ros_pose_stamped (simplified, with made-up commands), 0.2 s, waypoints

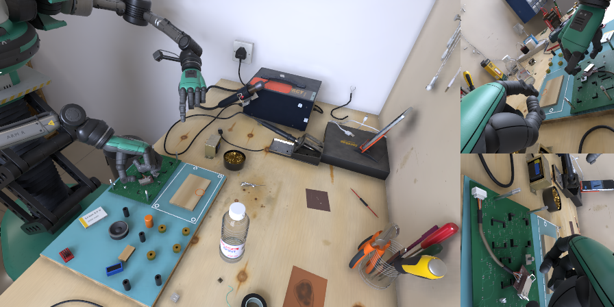R 553 -22 40, 42 -24 -87, 60 79 7, 22, tips 16 21 107, 17 73 108, 6 43 74, -10 40 66, -22 39 59. L 550 206 113, 19 -30 -93, -49 80 -35, 0, tips 32 -78 95, 29 -110 121, 6 -41 64, -10 -37 59, -22 -37 54. Base. Camera 926 -399 558, -27 72 -64, 91 41 7
right_pose: {position: {x: 0.5532, y: -0.0217, z: 0.0399}, orientation: {x: 0.318, y: 0.914, z: -0.047, w: 0.246}}
right_gripper: {position: 0.0224}
right_thumb: {thumb_x: 0.0165, thumb_y: 0.0207, thumb_z: 0.1066}
right_index: {index_x: 0.0166, index_y: 0.0730, index_z: 0.1077}
right_middle: {middle_x: 0.0060, middle_y: 0.0432, middle_z: 0.0738}
right_ring: {ring_x: -0.0097, ring_y: 0.0404, ring_z: 0.0658}
right_little: {little_x: -0.0215, little_y: 0.0392, little_z: 0.0591}
left_pose: {position: {x: 0.5497, y: 0.2058, z: 0.1131}, orientation: {x: -0.267, y: 0.947, z: -0.172, w: 0.053}}
left_gripper: {position: 0.0000}
left_thumb: {thumb_x: 0.0324, thumb_y: -0.0782, thumb_z: 0.0949}
left_index: {index_x: 0.0286, index_y: -0.1101, index_z: 0.1211}
left_middle: {middle_x: 0.0056, middle_y: -0.0405, middle_z: 0.0636}
left_ring: {ring_x: -0.0101, ring_y: -0.0373, ring_z: 0.0589}
left_little: {little_x: -0.0223, little_y: -0.0374, little_z: 0.0544}
base: {forward: 0.0000, left: 0.0000, turn_left: 0.000}

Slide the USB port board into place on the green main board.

right_pose: {position: {x: 0.5534, y: -0.0215, z: 0.0285}, orientation: {x: 0.317, y: 0.915, z: -0.045, w: 0.246}}
right_thumb: {thumb_x: 0.0165, thumb_y: 0.0212, thumb_z: 0.1064}
right_index: {index_x: 0.0166, index_y: 0.0726, index_z: 0.1076}
right_middle: {middle_x: 0.0058, middle_y: 0.0435, middle_z: 0.0736}
right_ring: {ring_x: -0.0098, ring_y: 0.0405, ring_z: 0.0655}
right_little: {little_x: -0.0213, little_y: 0.0395, little_z: 0.0591}
left_pose: {position: {x: 0.5497, y: 0.2059, z: 0.1132}, orientation: {x: -0.267, y: 0.947, z: -0.172, w: 0.053}}
left_thumb: {thumb_x: 0.0328, thumb_y: -0.0784, thumb_z: 0.0944}
left_index: {index_x: 0.0285, index_y: -0.1100, index_z: 0.1212}
left_middle: {middle_x: 0.0055, middle_y: -0.0406, middle_z: 0.0635}
left_ring: {ring_x: -0.0101, ring_y: -0.0374, ring_z: 0.0588}
left_little: {little_x: -0.0220, little_y: -0.0375, little_z: 0.0551}
